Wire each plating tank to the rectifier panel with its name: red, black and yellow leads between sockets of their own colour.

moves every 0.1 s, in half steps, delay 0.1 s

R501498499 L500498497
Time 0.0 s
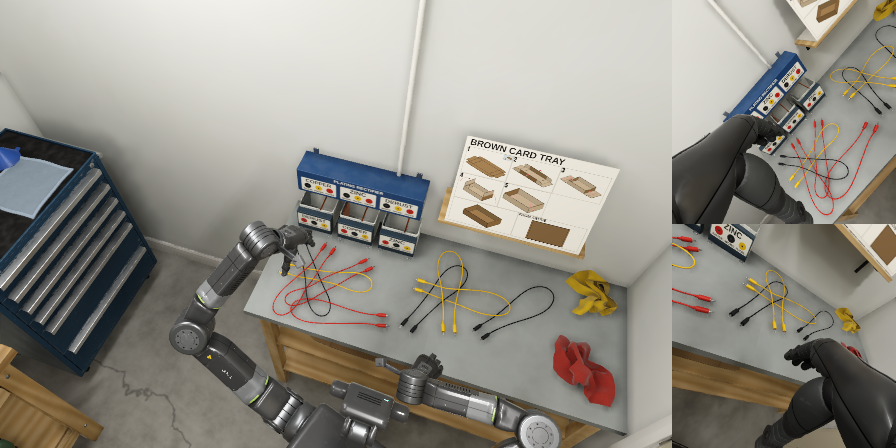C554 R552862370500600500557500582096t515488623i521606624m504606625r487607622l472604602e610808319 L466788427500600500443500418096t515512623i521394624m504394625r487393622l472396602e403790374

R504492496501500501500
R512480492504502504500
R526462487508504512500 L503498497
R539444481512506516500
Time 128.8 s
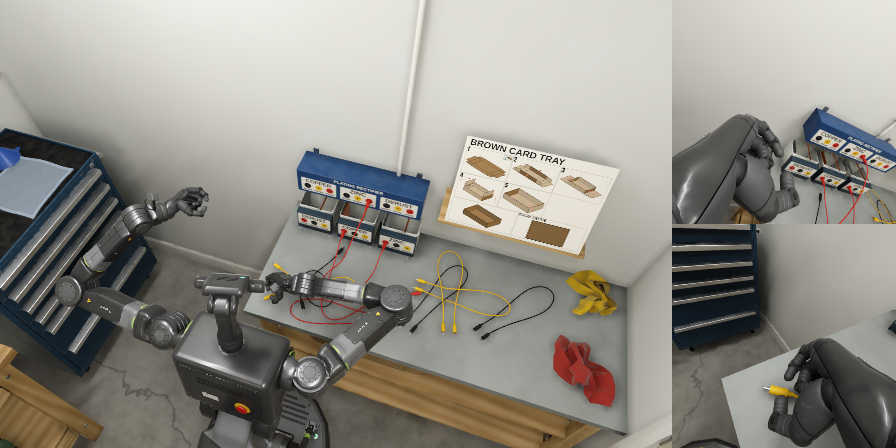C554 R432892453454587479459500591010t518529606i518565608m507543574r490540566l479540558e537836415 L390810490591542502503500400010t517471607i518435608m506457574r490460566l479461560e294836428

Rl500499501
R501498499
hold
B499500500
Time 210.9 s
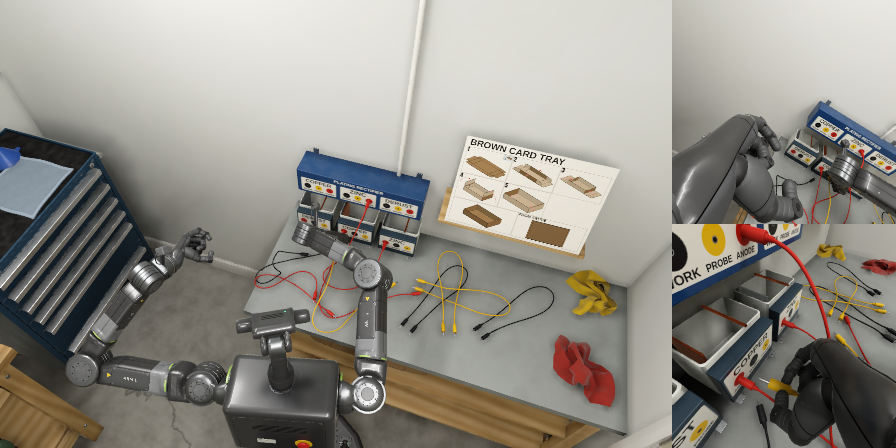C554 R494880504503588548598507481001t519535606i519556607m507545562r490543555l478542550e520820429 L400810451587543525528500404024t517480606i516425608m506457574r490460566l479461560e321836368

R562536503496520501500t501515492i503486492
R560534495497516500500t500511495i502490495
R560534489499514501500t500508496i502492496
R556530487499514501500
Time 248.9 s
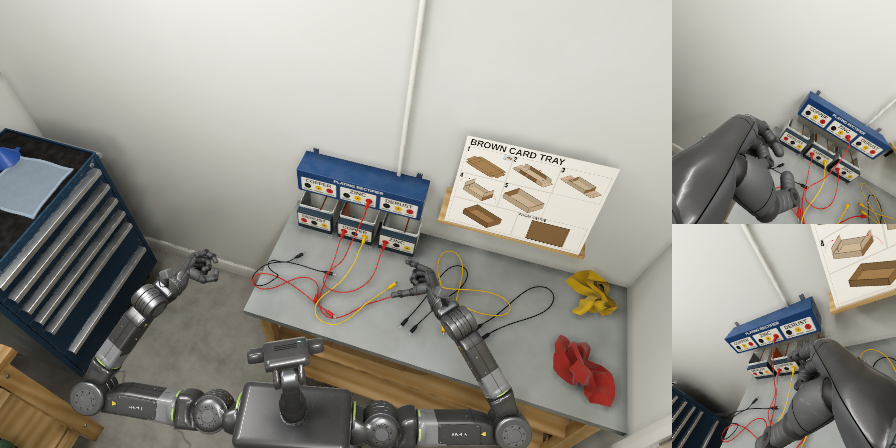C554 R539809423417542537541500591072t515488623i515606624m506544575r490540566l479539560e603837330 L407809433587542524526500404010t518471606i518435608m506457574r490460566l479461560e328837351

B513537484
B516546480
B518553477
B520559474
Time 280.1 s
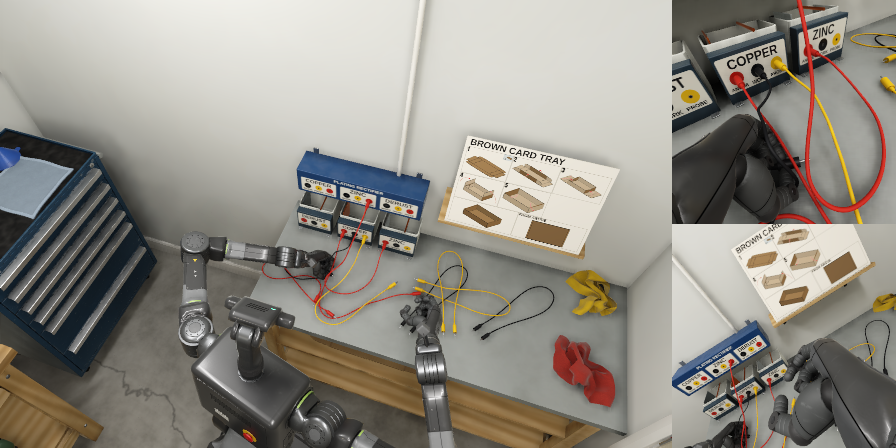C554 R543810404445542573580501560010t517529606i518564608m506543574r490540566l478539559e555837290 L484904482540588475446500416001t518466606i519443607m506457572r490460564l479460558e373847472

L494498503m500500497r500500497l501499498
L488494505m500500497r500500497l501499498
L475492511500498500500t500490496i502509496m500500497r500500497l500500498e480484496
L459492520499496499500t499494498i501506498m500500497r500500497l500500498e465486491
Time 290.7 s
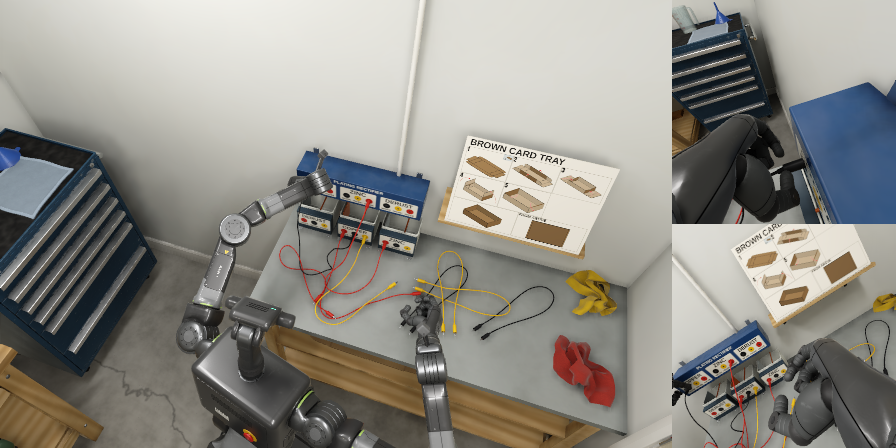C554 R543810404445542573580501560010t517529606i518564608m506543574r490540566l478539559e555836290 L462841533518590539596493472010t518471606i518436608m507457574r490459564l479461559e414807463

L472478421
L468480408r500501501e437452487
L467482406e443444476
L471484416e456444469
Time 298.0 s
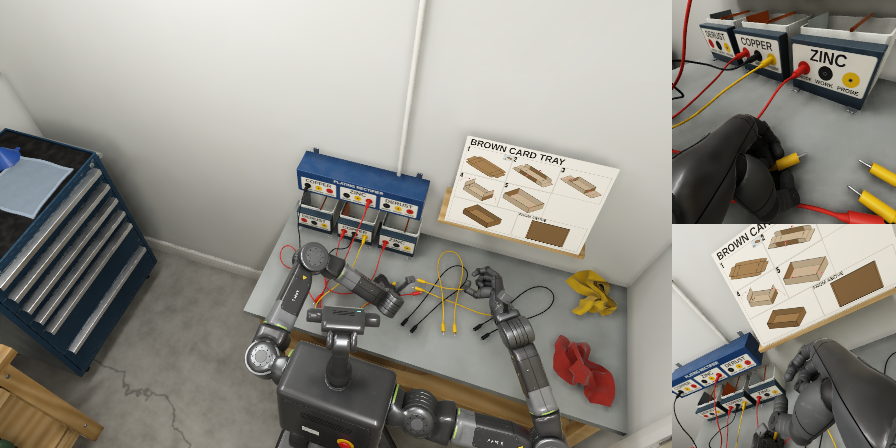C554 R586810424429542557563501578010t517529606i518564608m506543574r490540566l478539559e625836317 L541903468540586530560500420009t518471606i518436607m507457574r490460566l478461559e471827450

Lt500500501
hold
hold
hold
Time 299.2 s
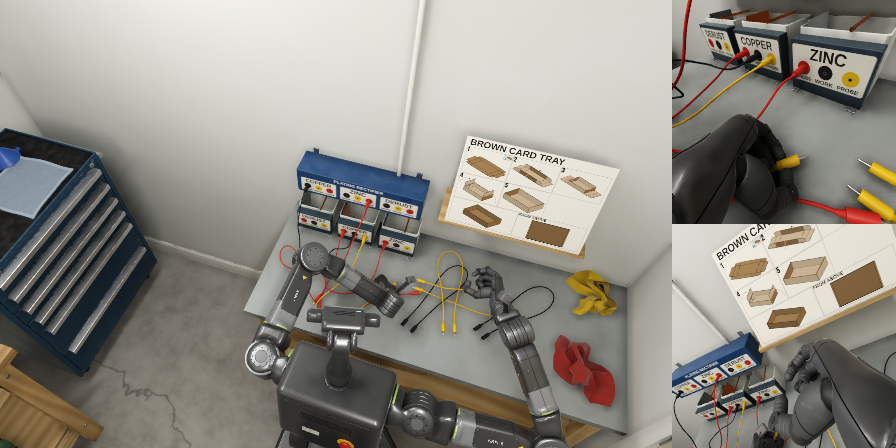C554 R586810424429542557563501578010t517529606i518564608m506543574r490540566l478539559e625836317 L541903468540586530561500420003t518467607i518442608m507457574r490460566l478461559e471827450

Lt500489494i502511494r500500497
Lm500500497l501500497
L497498500t500489495i502510495m500500497r500500497l500500498
L497490500m500500497r500500497l500500498
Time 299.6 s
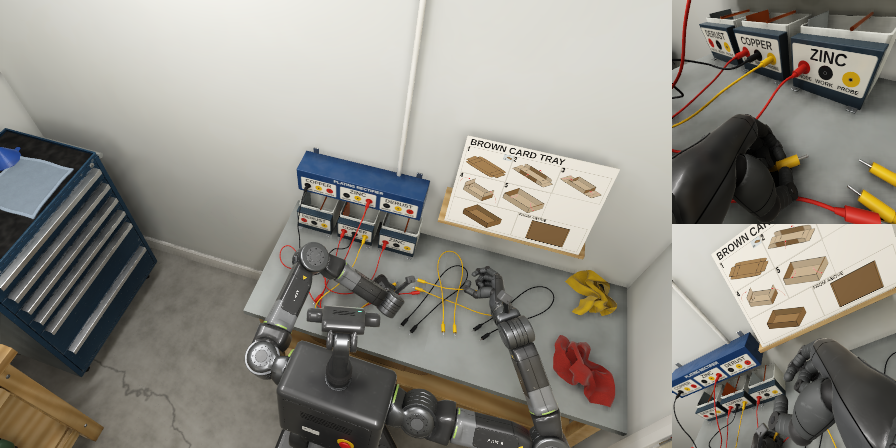C554 R586810424429542557563501578010t517529606i518564608m506543574r490540566l478539559e625836317 L541904468540587530561500420001t518466605i519444607m507457571r490460563l479461557e471827450

L499480499t501489495i502510495m500500497l500500498
L497470497t501490496i502509496m500500497r500500497l501499498
L497458497500498497500t501494497i501506497m500500497l500499498
L496446496502496496500t500495498i500505498m500500497r500499497l500499498
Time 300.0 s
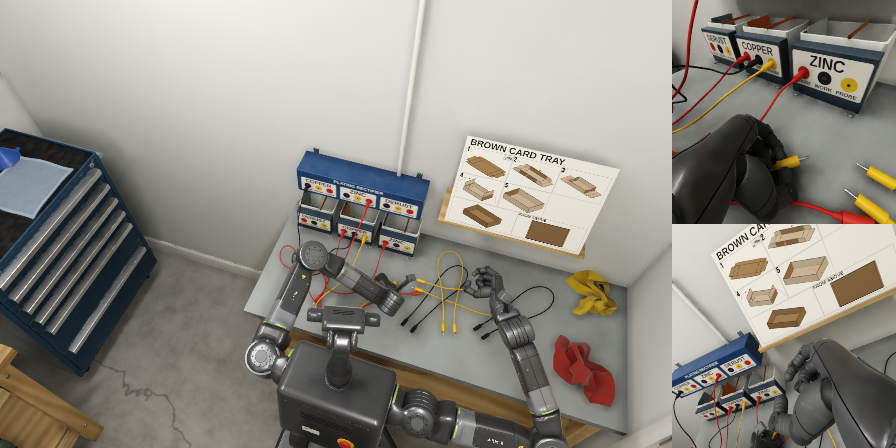C554 R586810424429542557563501578010t517529606i518564608m506543574r490540566l478539559e625836317 L541900468540587530561500420000t518466606i520444608m507457567r491460560l479460554e470825450

L495430491506494492500m500500497l500500498
L495418486509494489500m500499498r499499498l500499498
L494408484511492488500i501506497m500499498
L492406483511490488500
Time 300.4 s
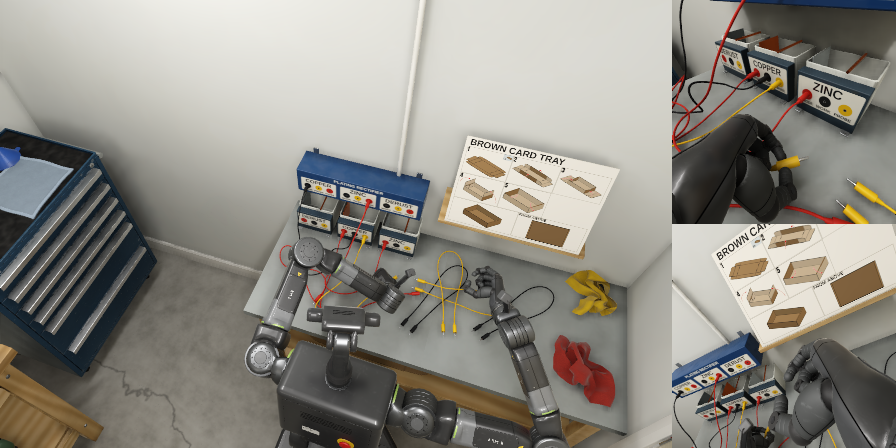C554 R586810424429542557563501578010t517529606i518564608m506543574r490540566l478539559e625836317 L541886466543583535563500423001t517466606i518443608m507456564r490459557l479459552e468819449

L492406483512490486500m500499499r500499499
L494406484512490486500t501494497l500500499
L494408484512492486500r500498499
L494412484512492489500
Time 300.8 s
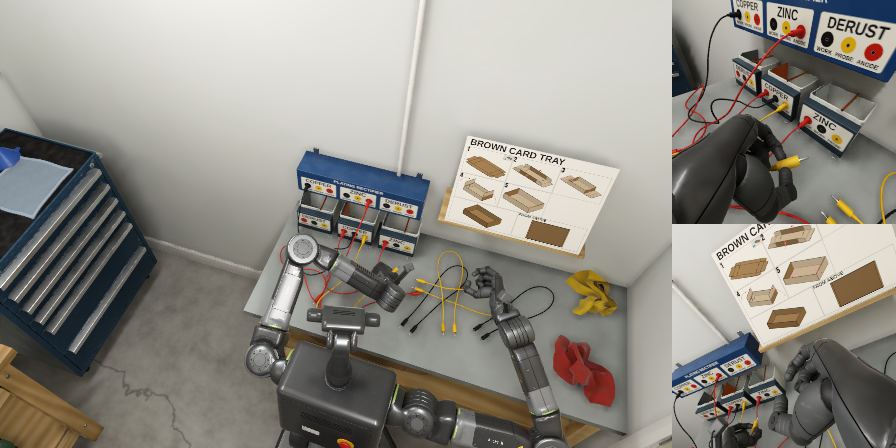C554 R586810424429542557563501578010t517529606i518564608m506543574r490540566l478539559e625836317 L540868463548576544568499427002t517466606i518443608m507455563r490458556l478458551e465809447

L494426487510492491500t501495498
L496444490507494493500
L496466493503496495500
L497484497
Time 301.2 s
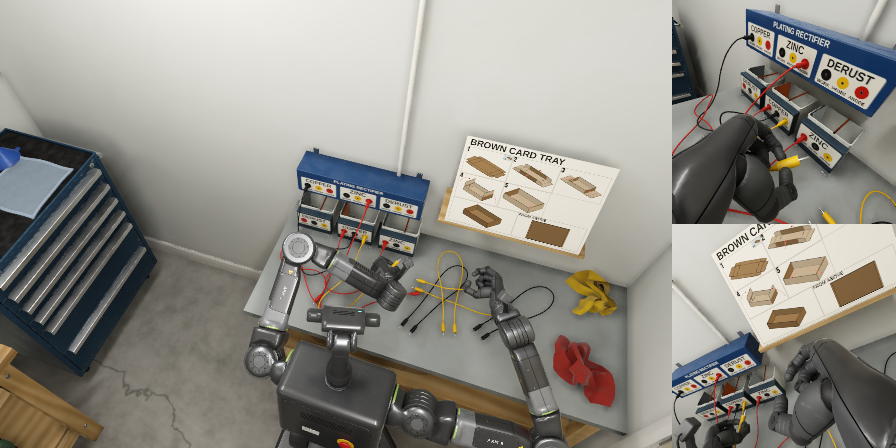C554 R586810424429542557563501578010t517529606i518564608m506543574r490540566l478539559e625836317 L540855461550570551572500430002t518466606i518443608m507455563r490457556l478458551e464803444

L497494500501500499500
hold
hold
hold
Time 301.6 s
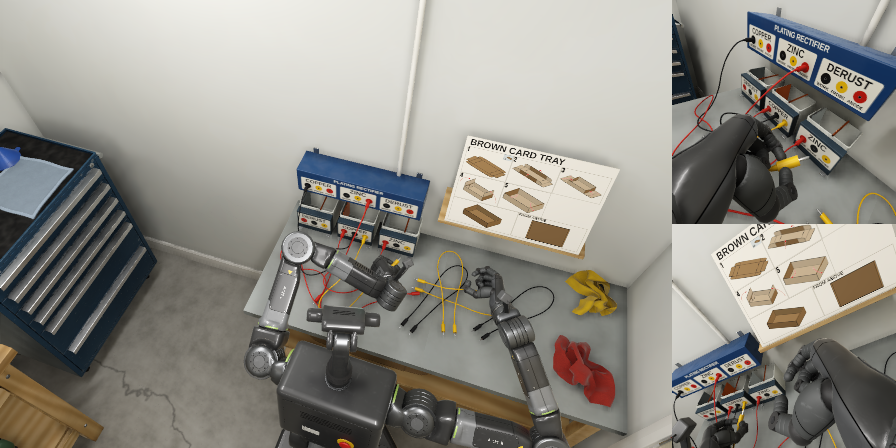C554 R586810424429542557563501578010t517529606i518564608m506543574r490540566l478539559e625836317 L539854461550569551572500430002t518466606i518443608m507455563r490457556l478458551e464802443

hold
L496500498
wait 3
L486496505499498501500t500493497i501507497
L472494514498494504500t501492496i502508496
L453488526497490505500
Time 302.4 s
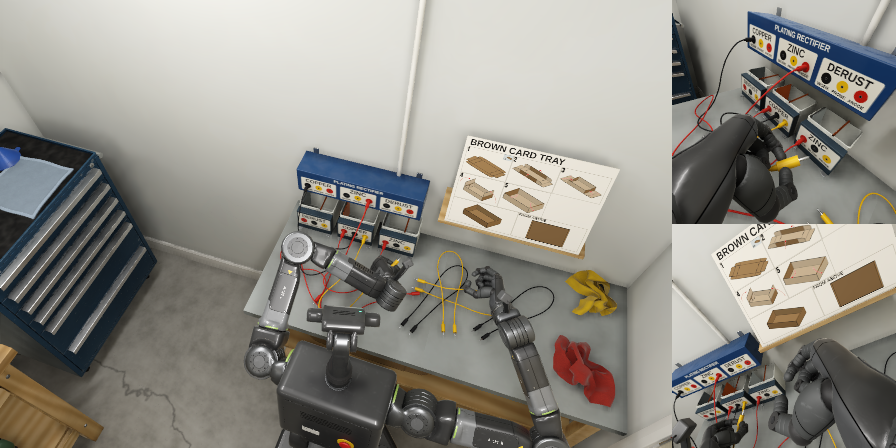C554 R586810424429542557563501578010t517529606i518564608m506543574r490540566l478539559e625836317 L539854462550570551572500431002t518466606i518443608m507455563r490457556l478458551e463802444

L436486539497488508500t501492496
L415482552495484510500e435484505
L400480560492480512500e428466492
L392476565491478514500e426454480
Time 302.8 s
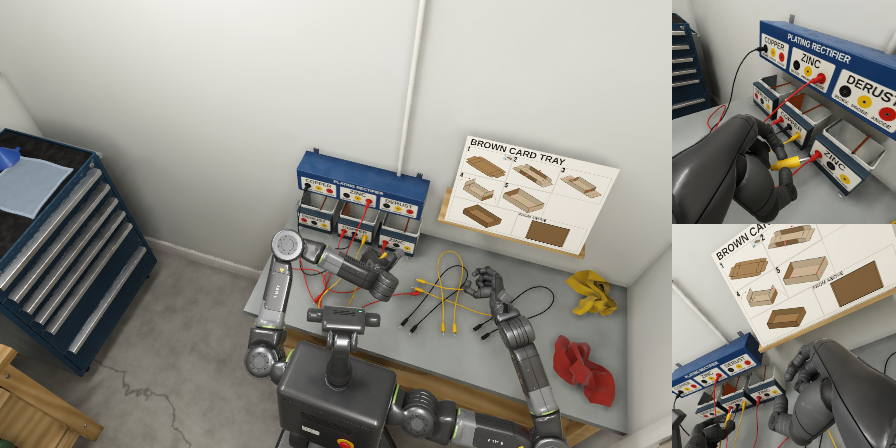C554 R586810424429542557563501578010t517529606i518564608m506543574r490540566l478539559e625836317 L527852469542573553577502436002t517466606i520444608m507455563r490457556l478458551e454800445

L389476568492478515500e429454475
L387476569491478514500e430472482
L386476570491476514500
L386476570489476512500t501491496i500509495
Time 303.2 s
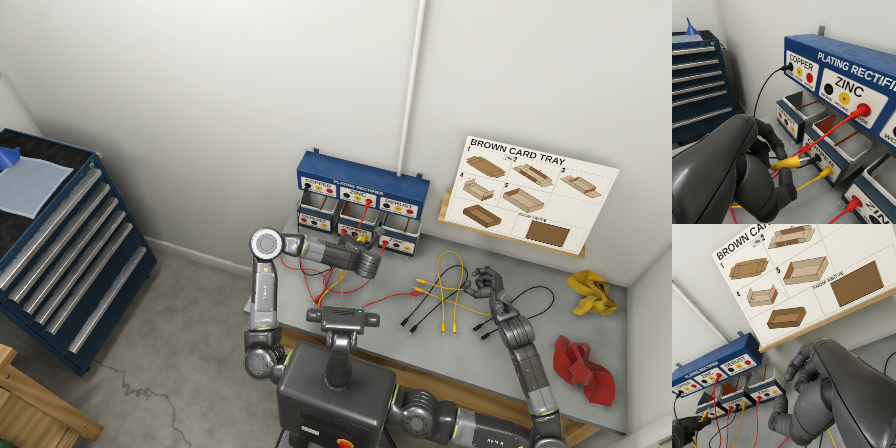C554 R586810424429542557563501578010t517529606i518564608m506543574r490540566l478539559e625836316 L506848482527580554585506448002t517466606i520444608m507455563r490457556l478458551e440792441

L386478570491476514500
L390478569489476512500t501492496i501508495
L394478568489476512500
L405482571490478509500
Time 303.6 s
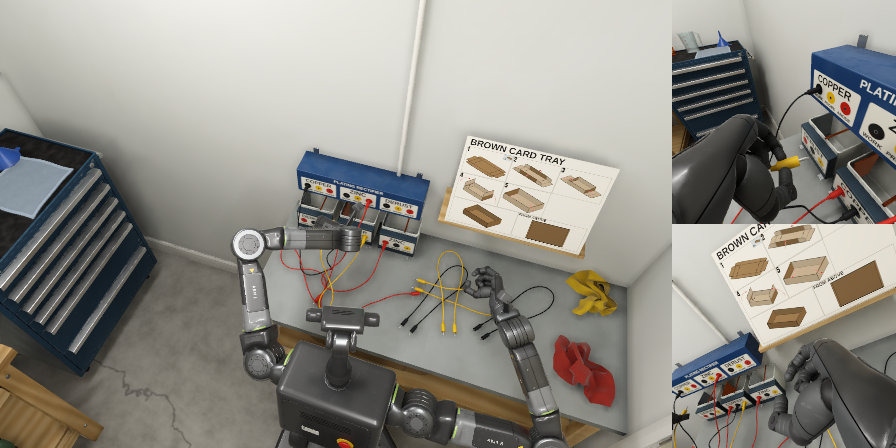C554 R586810424429542557563501578010t517529606i518564608m506543574r490540566l478539559e625836316 L484844496512585551592510461002t517466606i518444608m507455563r490457556l478458551e427794441

L421490574491482508500
L448500574495488507500t502491496
L473506572497492505500t502489495i502510494
L499510565t502488494i503511493
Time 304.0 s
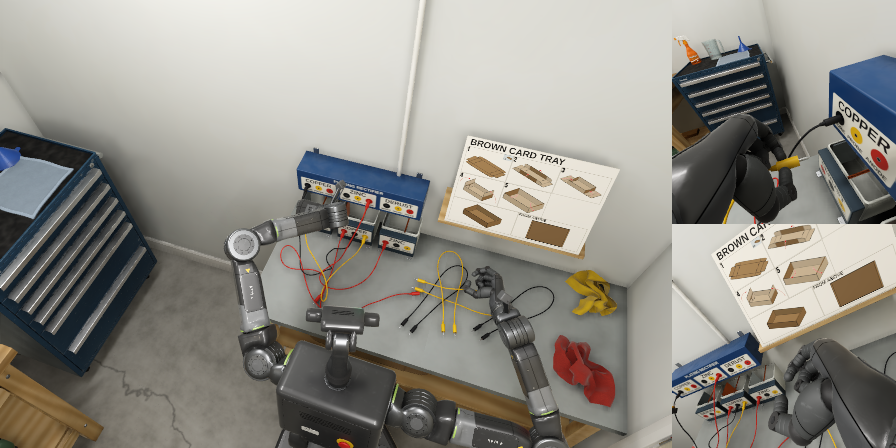C554 R586810424429542557563501578010t517529606i518564608m506543574r490540566l478539559e625836316 L468842510501589546595513472002t518466606i519444608m507455563r490457556l478458551e424797442

L511514557t502486493i503513492
L514512546t502485492i503514491
L510508532t502483490i504515490
L503502516t501487493i502512493
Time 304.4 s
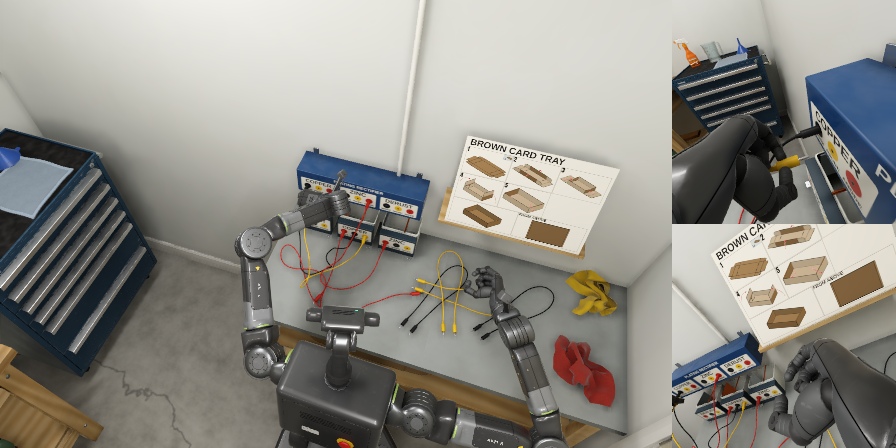C554 R586810424429542557563501578010t517529606i518564608m506543574r490540566l478539559e625836316 L469845522499589545595514474001t518465606i519444608m507455563r490457556l478458551e432801446

Lt501492496i502508496m500500499r500500499
Lt501493497i501507496
hold
Lt501492496m500500501
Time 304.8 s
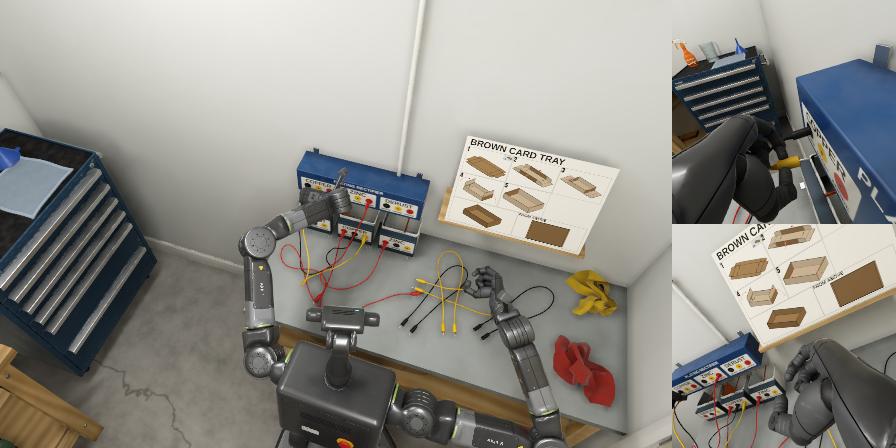C554 R586810424429542557563501578010t517529606i518564608m506543574r490540566l478539559e625836316 L470846524499589545595514474001t518466606i520444608m507455562r490457555l478458551e433802447

hold
hold
hold
hold
L500498506
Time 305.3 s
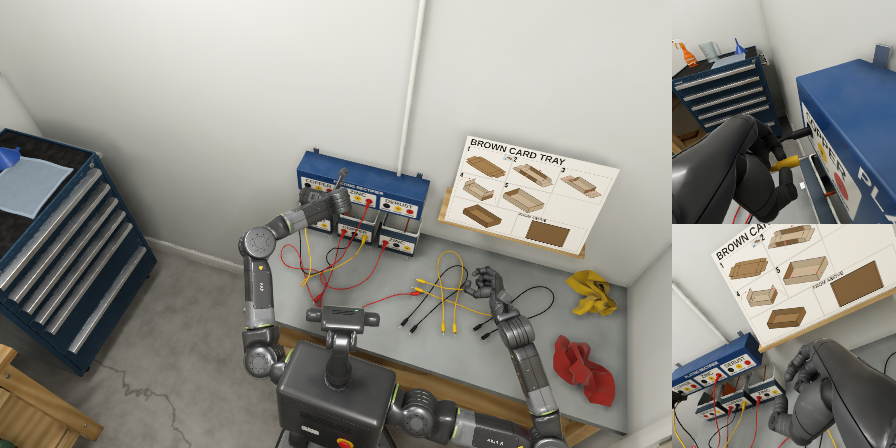C554 R586810424429542557563501578010t517529606i518564608m506543574r490540566l478539559e625836316 L470846524499589546595514474002t518466606i519444608m507455563r490457555l478458551e433802447

L501498510499502499500
L502500514
L502500514499504499500
L502500514500502500500
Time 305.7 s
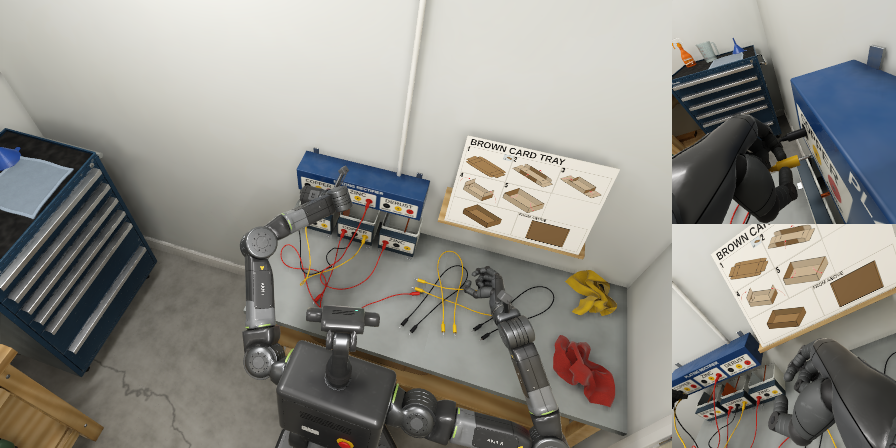C554 R586810424429542557563501578010t517529606i518564608m506543574r490540566l478539559e625836316 L470846527500589545595514473002t518466606i519444608m507455563r490457555l478458551e434802447

L502498511
L504498510
L504496510
hold
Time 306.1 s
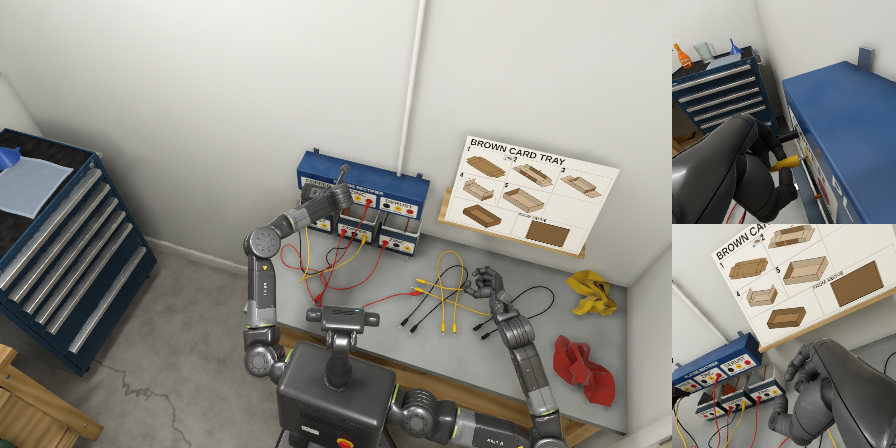C554 R586810424429542557563501578010t517529606i518564608m506543574r490540566l478539559e625836316 L472846529500589545595514472002t518466606i519444608m507455563r490457555l478458551e437803448

Lt501491496i501508495r500500501
L499498501t502490495i502510494
Lt502488494i502512493
Lt502486493i503513493
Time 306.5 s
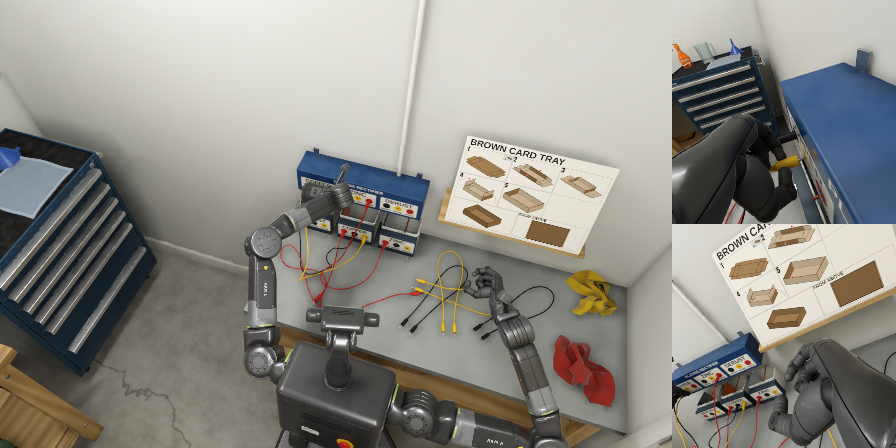C554 R586810424429542557563501578010t517529606i518564608m506543574r490540566l478539559e625836316 L472846530500589545595514472001t517466606i519444607m507455563r490457556l478458551e438804448

Lt503480488i503519487
Lt504477486i502522483
L500498500t504481488i504518487r500500499
L499498501t504481489i504518488
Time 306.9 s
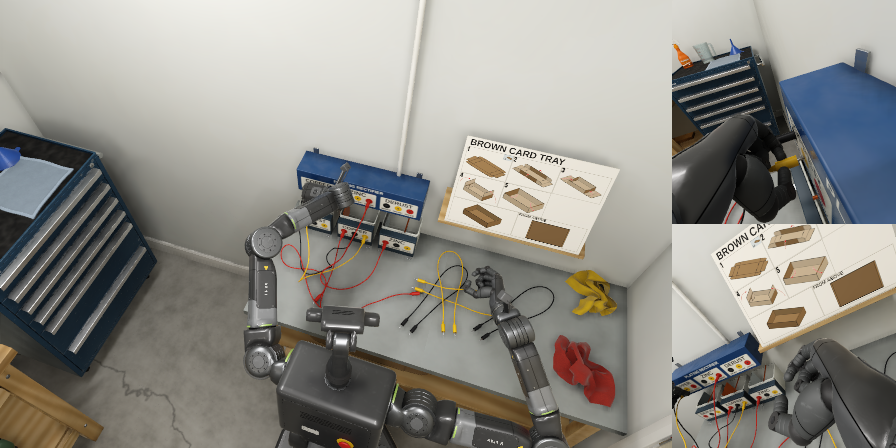C554 R586810424429542557563501578010t517529606i518564608m506543574r490540566l478539559e625836316 L472846530500589545595514472000t517465606i519444608m507455563r490457556l478458551e438804448

L500498506t504479487i504519486
L502498511t505477485i505521484
L503498516
L505500517
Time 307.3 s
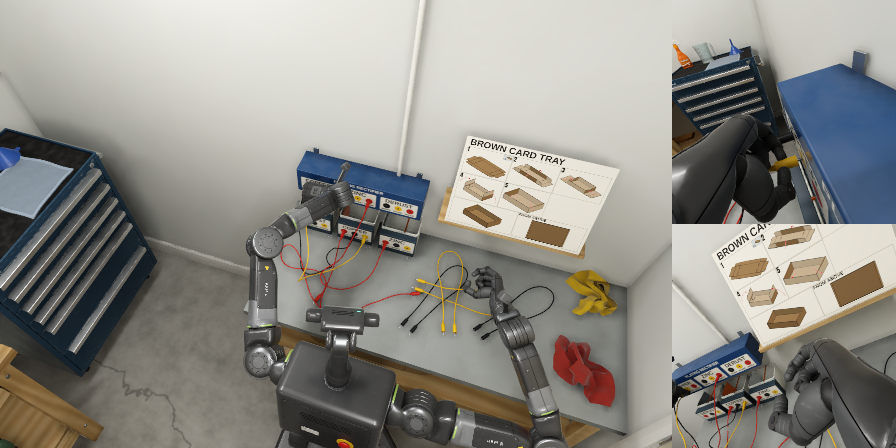C554 R586810424429542557563501578010t517529606i518564608m506543574r490540566l478539559e625836316 L472845531500589545595514472000t516465606i519444608m507455563r490457555l478458551e439804448

L503498519
L506500522
L506500522
L503500519
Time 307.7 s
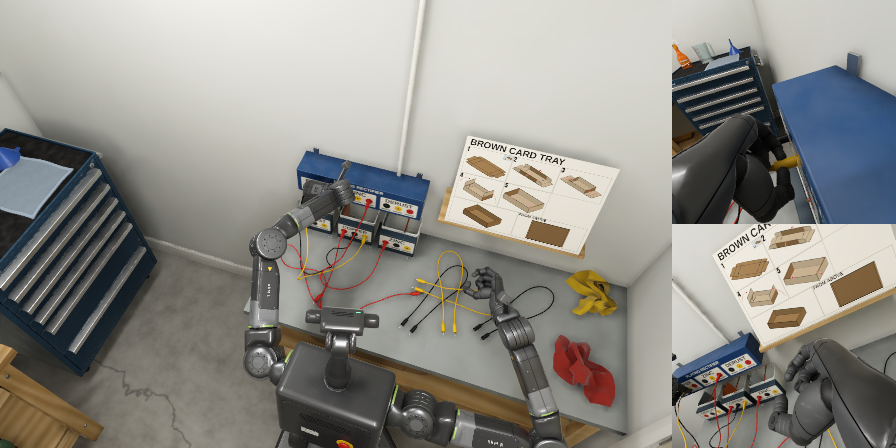C554 R585810423429542557563500578010t517529606i518564608m506543574r490540566l478539559e625836316 L473845533500589545595514472000t515464605i519444608m507455563r490457555l478458551e441805449

L503500519
hold
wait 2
L501500510
L500500506
